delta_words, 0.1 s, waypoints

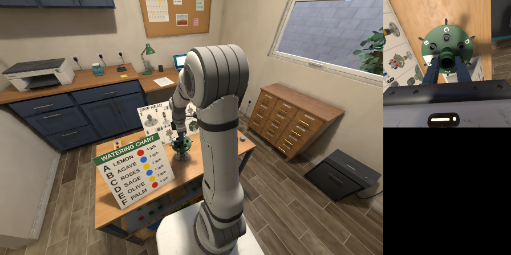R -63 544 508, 0 100 0, 30 0 -95, 30. Base. Camera 743, 0 68 73, 100 0 0

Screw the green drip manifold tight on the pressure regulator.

R right 0 cw 29 tipleft 1 close 5 B501500500
